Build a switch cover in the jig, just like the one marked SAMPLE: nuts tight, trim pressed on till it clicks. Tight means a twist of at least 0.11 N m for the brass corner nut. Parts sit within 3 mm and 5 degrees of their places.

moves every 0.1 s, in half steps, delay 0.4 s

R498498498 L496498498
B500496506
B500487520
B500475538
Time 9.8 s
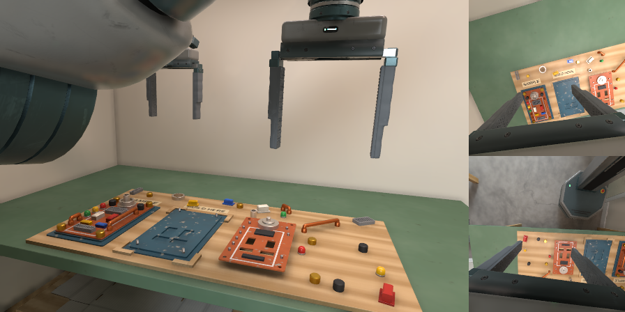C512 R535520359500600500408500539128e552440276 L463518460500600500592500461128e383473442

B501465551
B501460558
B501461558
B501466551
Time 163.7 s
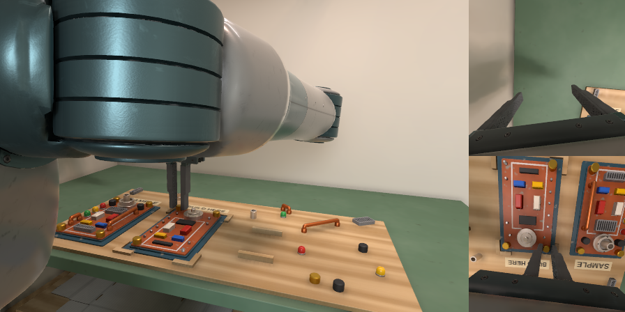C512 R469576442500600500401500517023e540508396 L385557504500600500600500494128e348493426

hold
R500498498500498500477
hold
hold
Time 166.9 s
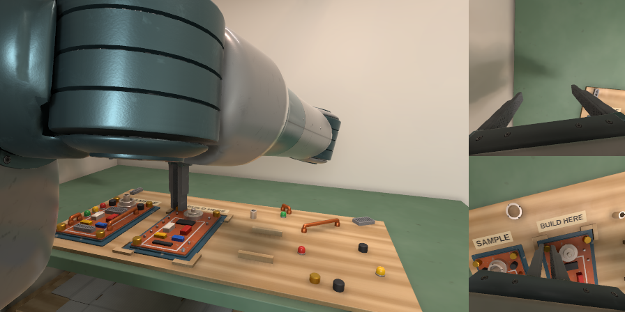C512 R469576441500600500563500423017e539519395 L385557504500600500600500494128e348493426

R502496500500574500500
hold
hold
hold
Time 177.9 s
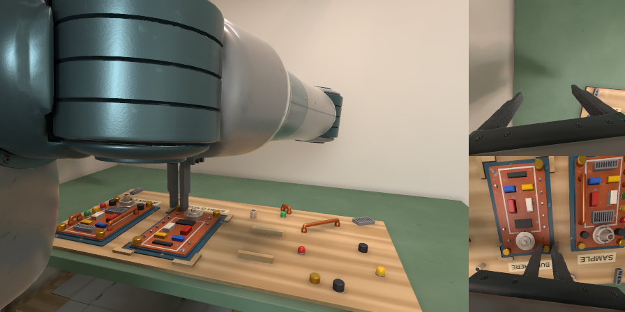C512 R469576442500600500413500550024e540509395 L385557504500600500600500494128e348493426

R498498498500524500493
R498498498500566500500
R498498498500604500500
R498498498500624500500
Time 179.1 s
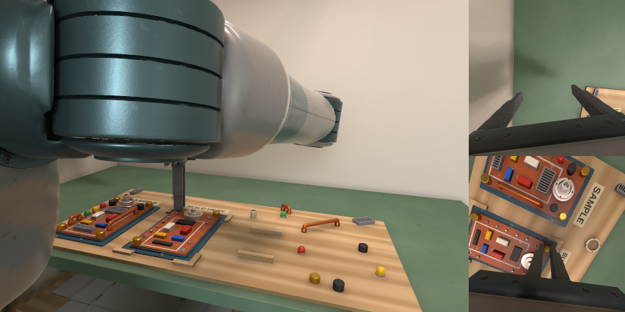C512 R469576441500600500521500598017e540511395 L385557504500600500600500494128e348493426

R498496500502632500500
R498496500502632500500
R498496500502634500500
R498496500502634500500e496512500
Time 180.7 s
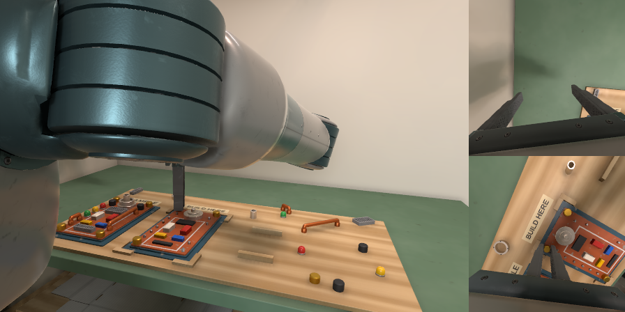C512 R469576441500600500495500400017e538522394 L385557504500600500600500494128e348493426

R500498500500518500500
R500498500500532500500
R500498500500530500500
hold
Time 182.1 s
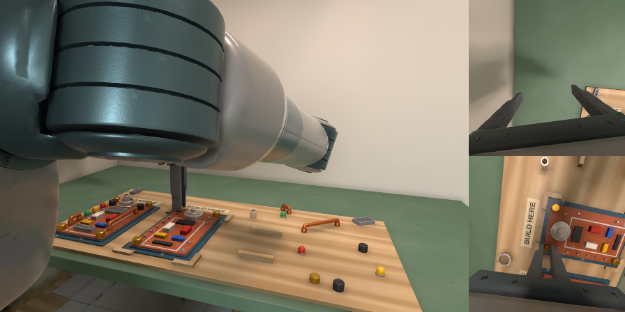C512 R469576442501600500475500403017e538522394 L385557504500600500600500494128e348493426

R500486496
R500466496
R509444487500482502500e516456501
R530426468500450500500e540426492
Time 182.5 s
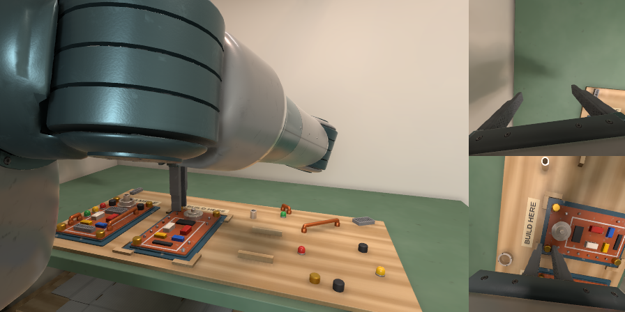C512 R469576442501600500475500403025e538522394 L385557504500600500600500494128e348493426

R555432443500418500500e568430470
R578456421498400500500
R591482407498392500510
R598496400498390500500
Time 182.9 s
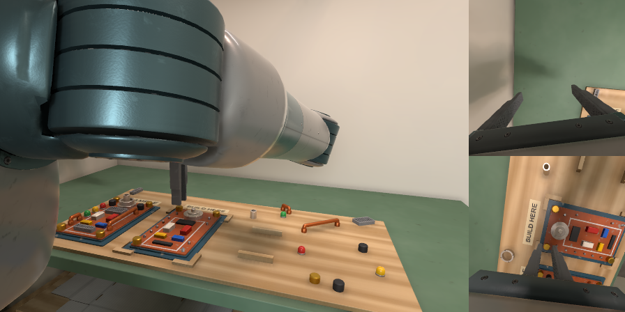C512 R470568440500600501485501401025e541516394 L385557504500600500600500494128e348493426

R598500398498388500500
R598500398498388500500
R598500398498388498500
R598500398498390498500
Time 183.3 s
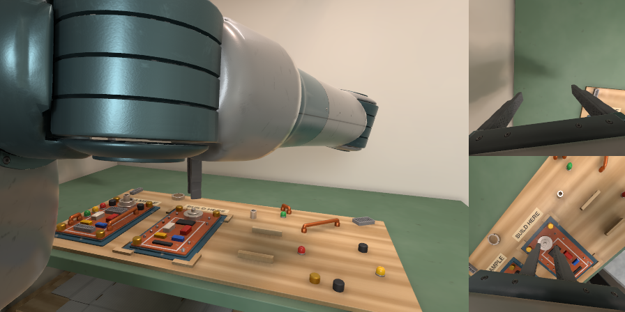C512 R484563426500600501544501410035e557510384 L385557504500600500600500494128e348493426

R598502398498390498500
R598502398498390500500e578484369
R596500398498388500500
R596498398498388500500
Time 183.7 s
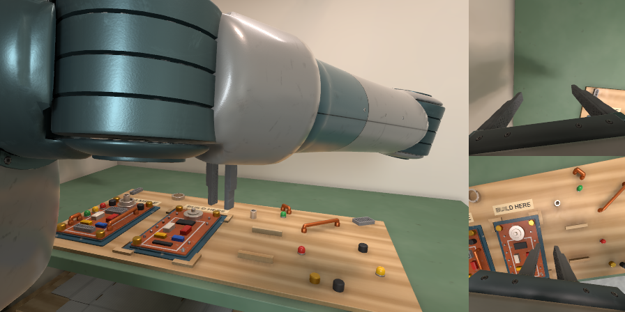C512 R501563410500600501590500456035e573510366 L385557504500600500600500494128e348493426

R594498400500390498500
R594500402500392498500
R591508405498392498500
R585520411498394500500
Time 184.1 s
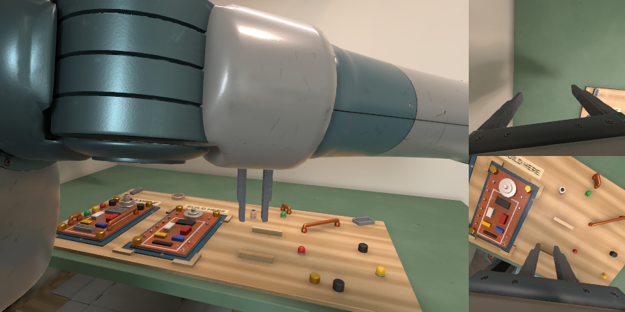C512 R518563393500600501598500520035e586507342 L385557503500600500600500494128e348493426

R572536424498402500500
R547550449500422500500
R523554475500446498500
R505544490500470498500
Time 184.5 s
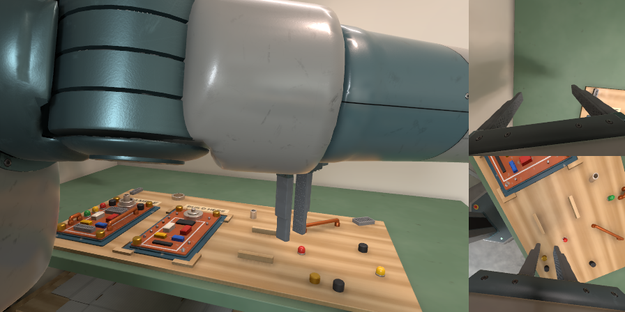C512 R534565377500600500567500575035e593503315 L385557503500600500600500494128e348493426

R500528498
R498514498
R498506498
hold
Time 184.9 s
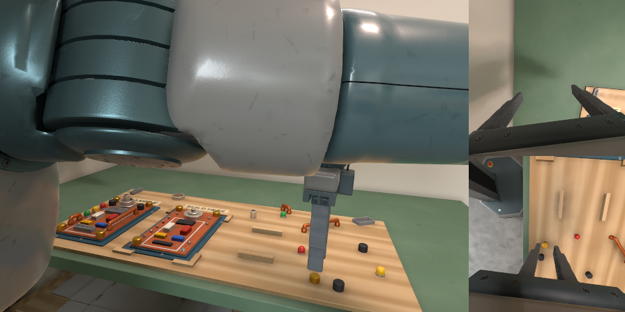C512 R541574371500600500535500594035e594502304 L385557503500600500600500494128e348493426

hold
hold
hold
hold
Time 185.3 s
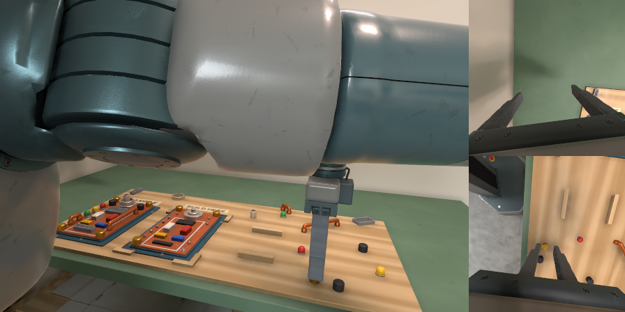C512 R541576370500600500533500594035e594502304 L385557503500600500600500494128e348493426

hold
R496496498
hold
hold
R498498500
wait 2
R498506494
R495514490
R495516490
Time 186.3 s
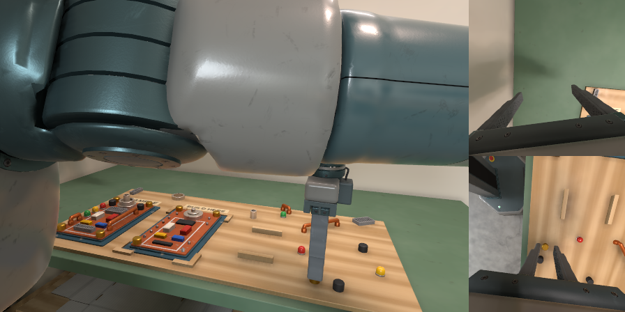C512 R540576371500600500533500594035e594502304 L385557503500600500600500494128e348493426

R496514492
R498508496
R498504498
hold
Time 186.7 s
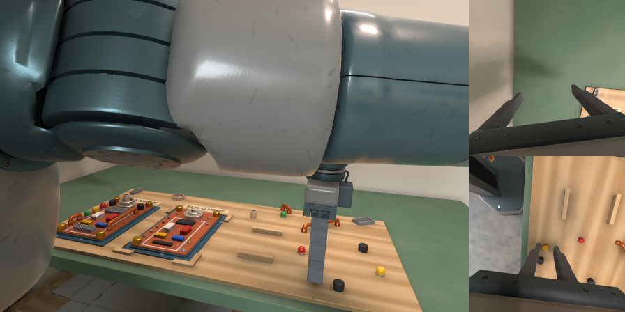C512 R540578370500600500533500594035e594502304 L385557503500600500600500494128e348493426

hold
R498498498500500500465
hold
hold
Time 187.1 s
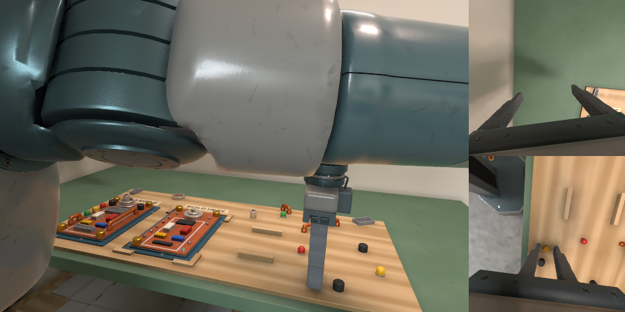C512 R540579369500600500533500594035e593503304 L385557504500600500600500494128e348493426

hold
hold
R498500498
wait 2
R498480498500494500500
R498458498500482500500
R494434502500452500500
R486422505500420500500
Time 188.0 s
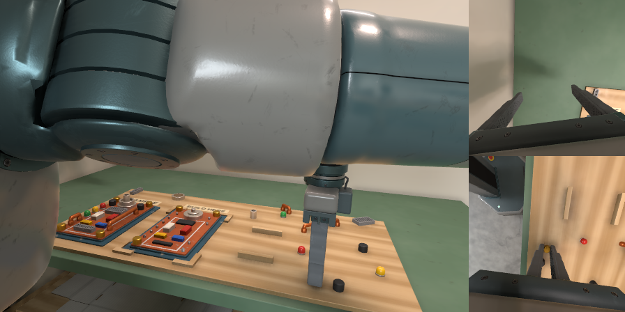C512 R540579369500600500533500594017e593503304 L385557503500600500600500494128e348493426

R465432516500398500500e499496552
R443450525498390500500
R428472534498388498500
R420488539500388498500
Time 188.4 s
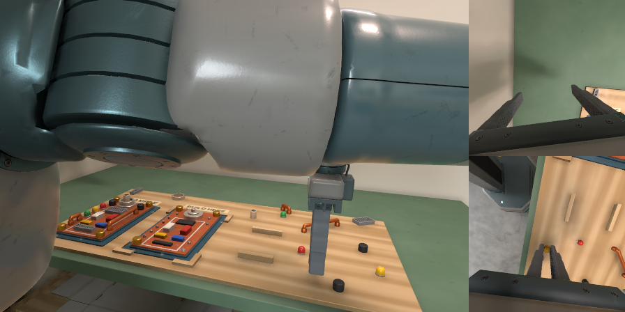C512 R539570370500600501510499599017e594501304 L385557503500600500600500494128e348493426

R416496539500388500500
R414498539500388500500
R414496537500390500500e467516620
R412496535500390500500
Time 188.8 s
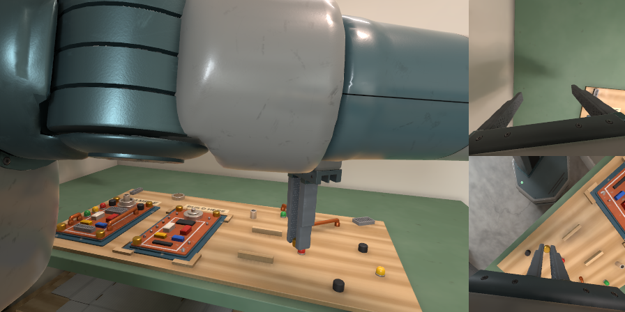C512 R529564375500600500448500585017e592503319 L385557504500600500600500494128e348493426

R412498529500390502500
R409498523500388502500
R409498517500388502500
R407498514502388500500
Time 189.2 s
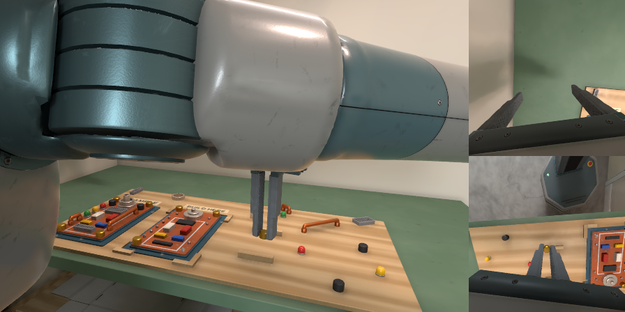C512 R515564382501600500406501535017e587506339 L385557504500600500600500494128e348493426

R407498512502388500500e432512604
R407500512500388500500e432506600
R411508511500388500500
R418520511500394500500
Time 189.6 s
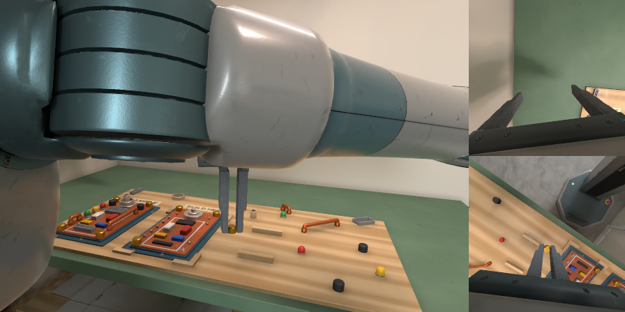C512 R499564386500600500405500470017e578510358 L385557504500600500600500494128e348493426

R440540508500420502500
R464552504500450502500
R486546499
R496530496
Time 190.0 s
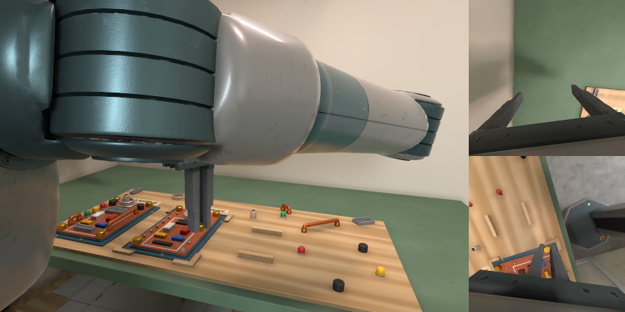C512 R484566388500600500443500418017e566511374 L385557504500600500600500494128e348493426

R500512498502498500500
R500504498
hold
hold
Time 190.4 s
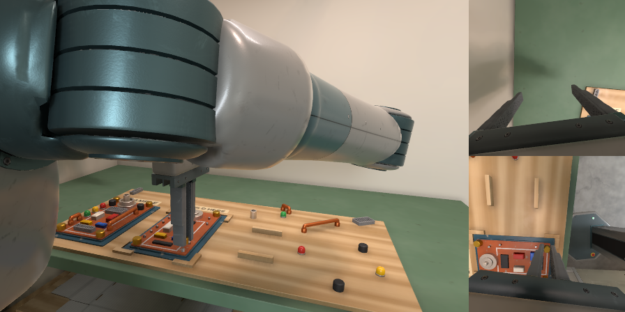C512 R480573388500600499462499407017e563517376 L385557504500600500600500494128e348493426

hold
hold
hold
R500500498
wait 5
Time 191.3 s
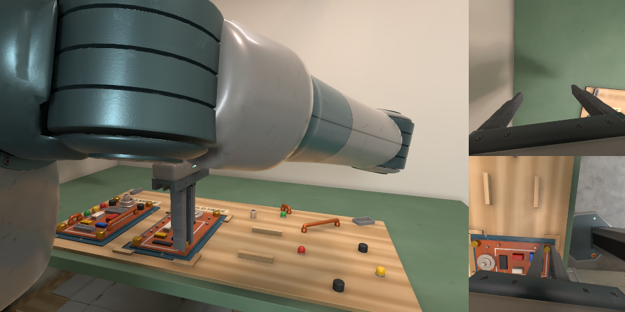C512 R480574388500600500463500407017e563518376 L385557504500600500600500494128e348493426

R498500498
R496502500
R496504500
R498506498
R498506498
R498506498
hold
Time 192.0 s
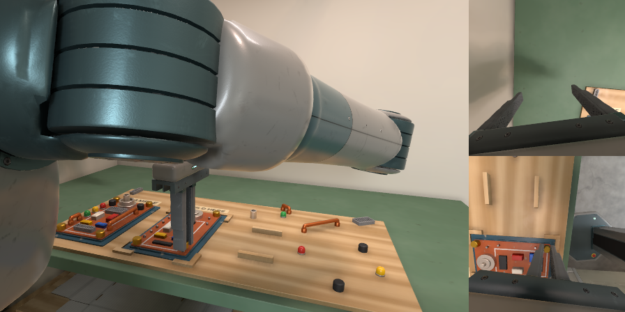C512 R480575389500600500463500407017e562518376 L385557504500600500600500494128e348493426

hold
hold
R500502498500546500500
R500502498500592500500
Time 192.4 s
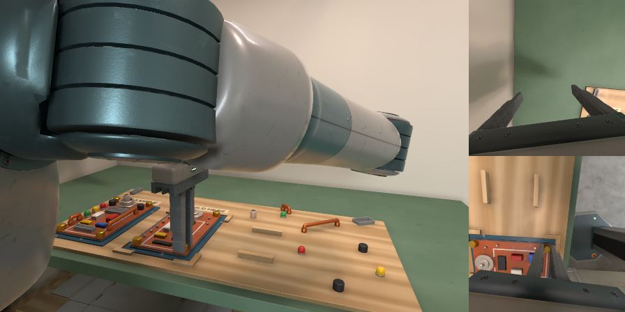C512 R479576388500600500463500407017e562519376 L385557503500600500600500494128e348493426

R500502498500628500500
R500502498500640500500
R500502498500642500500e496512498
R498502498500642500500
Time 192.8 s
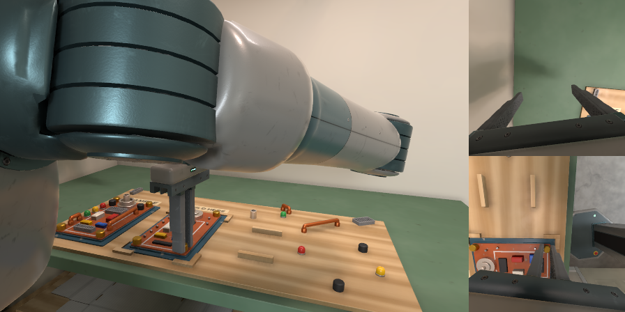C512 R479576389500600500444500417017e562520376 L385557504500600500600500494128e348493426

R498500498500644500500
R498500498500644500500
R498500498500644500500
R498500498500642500500
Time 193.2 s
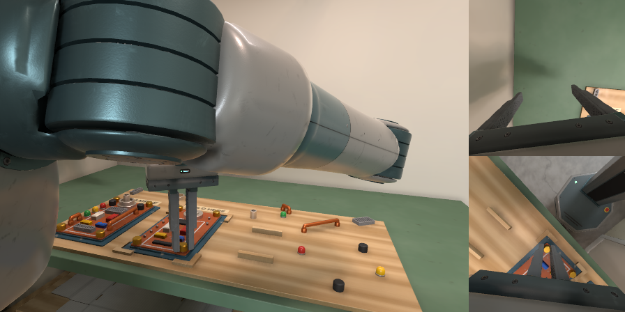C512 R480576389500600500401500485017e562522376 L385557504500600500600500494128e348493426

R498500498500642500500
R498500498500644500500
R498500498500644500500
R498500498500644500500
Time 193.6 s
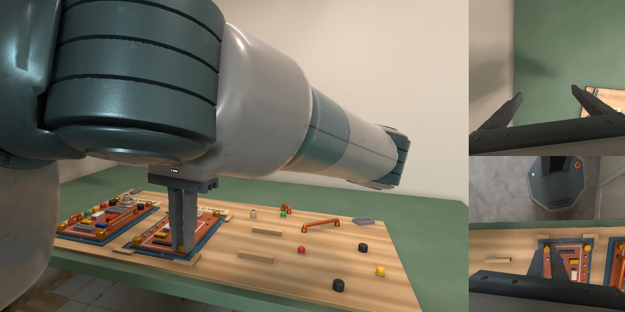C512 R480576389500600500422500563017e561525375 L385557504500600500600500494128e348493426

R498500498500644500500e494514498
R496500498500644500500
R496500500500644500500
R496500500502642500500
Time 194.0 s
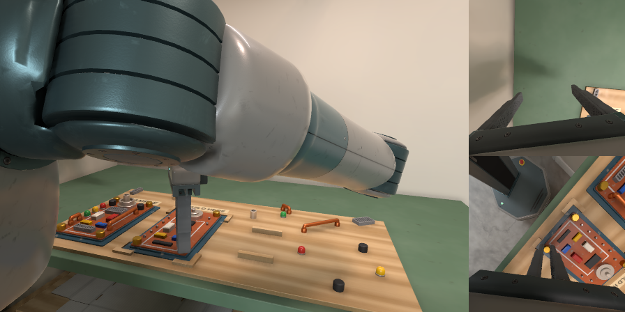C512 R480576388500600500485500599017e561528375 L385557504500600500600500494128e348493426

R498500500502640500500
R498500500502638500500e500504498
R498500500502638500500e508490500
R498500500502638500500
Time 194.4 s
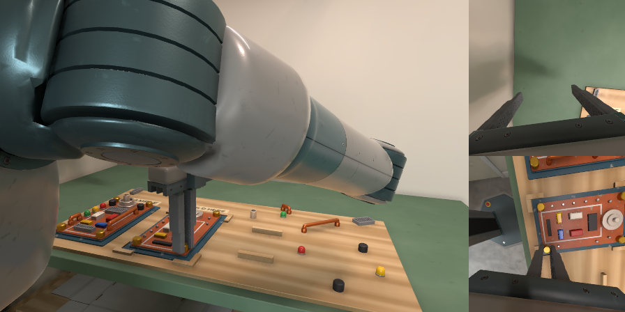C512 R480576388500600500571500571017e559531375 L385557503500600500600500494128e348493426

R498500500502638500500
R498500500502640500500e496512498
R498500500502642500500
R498500500500640500500
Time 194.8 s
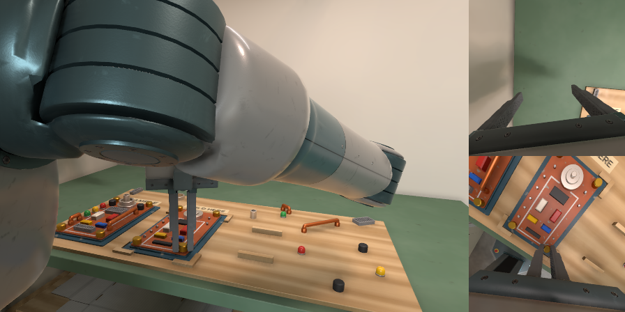C512 R480576388500600500600500498017e560531374 L385557503500600500600500494128e348493426

R500500500500606500500
R500500500500562500500
hold
hold
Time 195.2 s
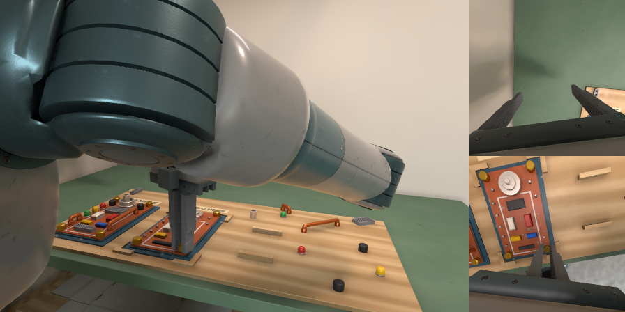C512 R479576388500600500574500433017e559532374 L385557504500600500600500494128e348493426

hold
hold
R500498500500500500515e502490502
R500498500500492500507e506472506
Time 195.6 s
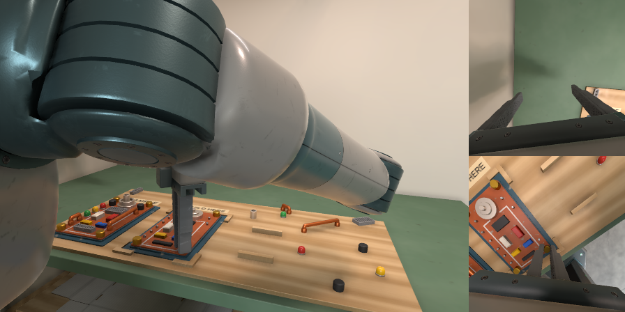C512 R479576388500600500545500410017e558535374 L385557503500600500600500494128e348493426

R498496500500456500500e519430513
R498496498500414500500e525406515
R500496496500384500500
R500498496500370500500e512448505
R500498498500366502500
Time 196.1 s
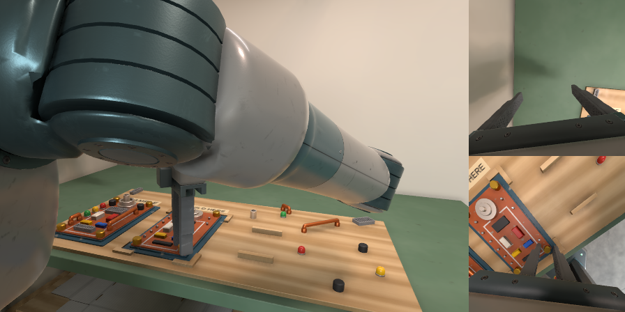C512 R479576389500600500547500412024e560530375 L385557504500600500600500494128e348493426

R500498500500366502500
R500498498500366500500
R500498498500366500500
R498498498500366500500
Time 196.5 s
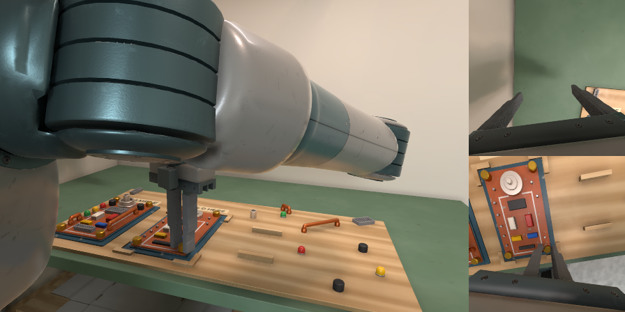C512 R479576388501600500591499459024e562519376 L385557504500600500600500494128e348493426

R498498498500366500500e504484502
R500498498500366500500
R500498498500366500500
R500498498500366500500
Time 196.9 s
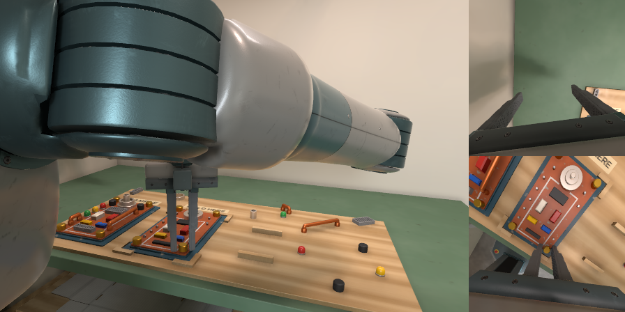C512 R480576389500600500593500536024e562517377 L385557504500600500600500494128e348493426

R500500498500366500500
R500498498500366500500e504486500
R500498498500366500500
R500498498500366500500
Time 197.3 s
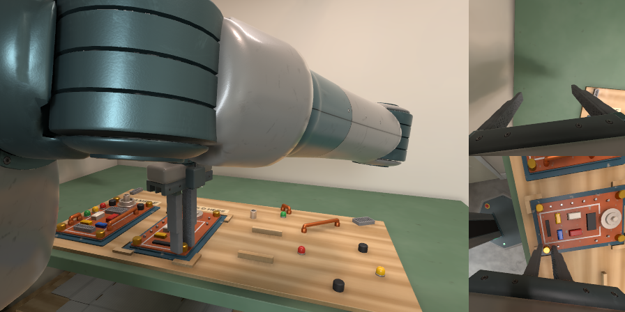C512 R479576389500600500540500592024e563515377 L385557504500600500600500494128e348493426

R500498498500366500500
R498498498500366500500e500486502
R498498498500366500500
R500498498500366498500
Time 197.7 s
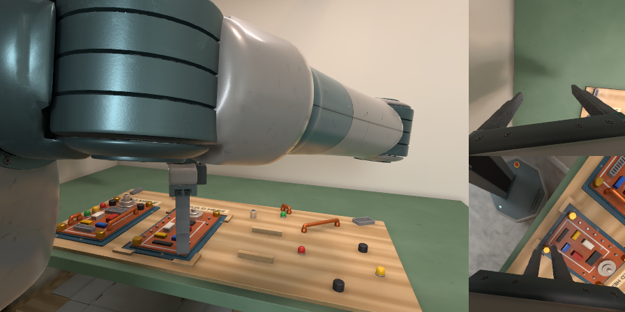C512 R480576389500600500463500593024e563513377 L385557504500600500600500494128e348493426

R500498498500366498500
R500498498500366500500e498484502
R500500498500366500500
R500500498500366500500
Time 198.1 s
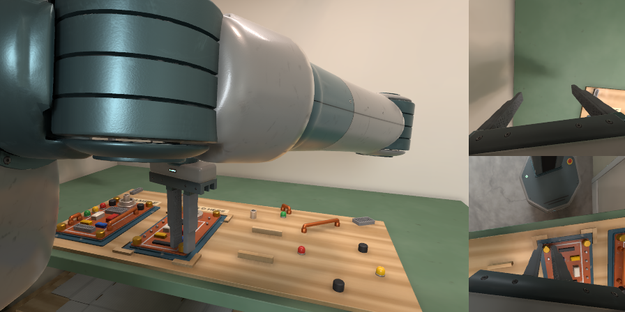C512 R479576389500600500408500539024e563510377 L385557504500600500600500494128e348493426

R500498498500372500500
R500498498500408500500
hold
hold
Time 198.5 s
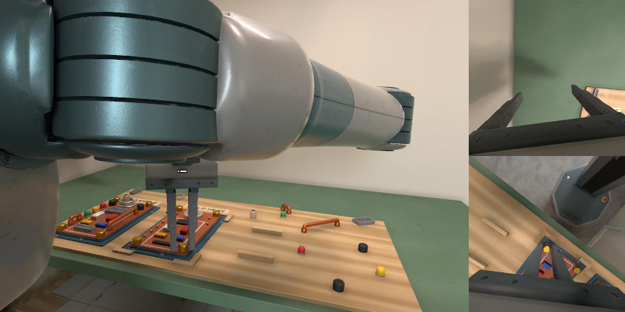C512 R479576389500600500408500461024e563508377 L385557504500600500600500494128e348493426

R498498498500496500477
hold
hold
hold
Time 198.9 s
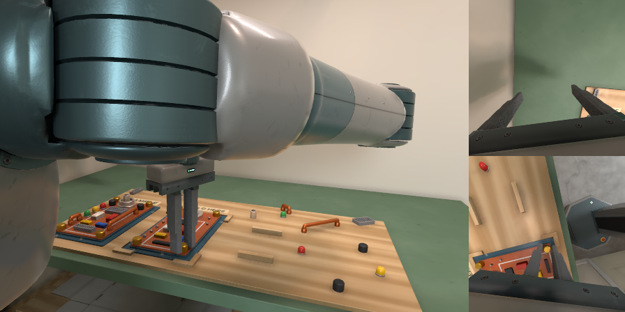C512 R480576389500600500437500422024e563508377 L385557504500600500600500494128e348493426

R500498498500508500500
R500498498500548500500
R500498498500592500500e496504500
R500498498500624500500
R500498498500636500500
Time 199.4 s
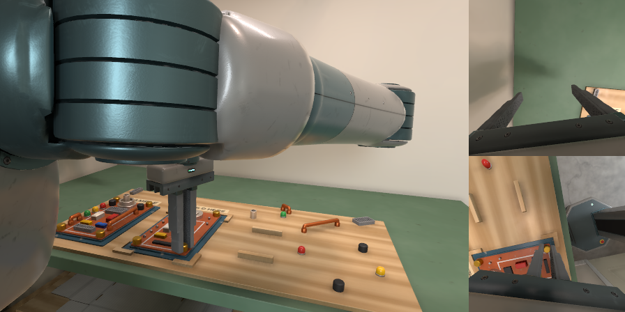C512 R479576389500600500438500422017e563508377 L385557504500600500600500494128e348493426

R498498498500640500500
R498498498500642500500e498512500
R498498498500642500500
R498498498500642500500
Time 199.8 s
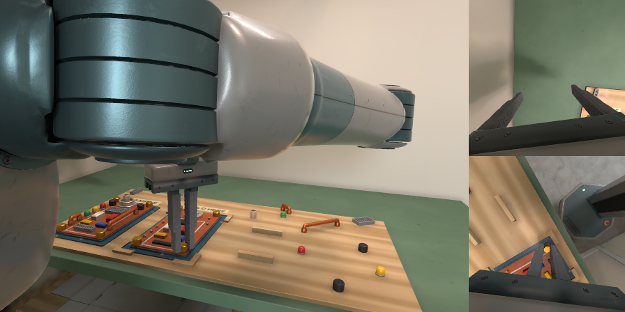C512 R480576389500600500407500463017e563509377 L385557504500600500600500494128e348493426

R498498498500642500500
R498498498500642500500e498510500
R498498498500642500500
R498498498500642500500
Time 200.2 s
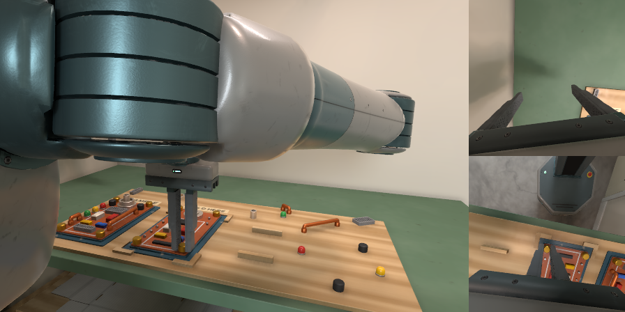C512 R480576389500600500410500544017e563511377 L385557504500600500600500494128e348493426

R498498498500642500500
R498498498500642500500
R498498500500642500500e500512498
R498498500500642500500
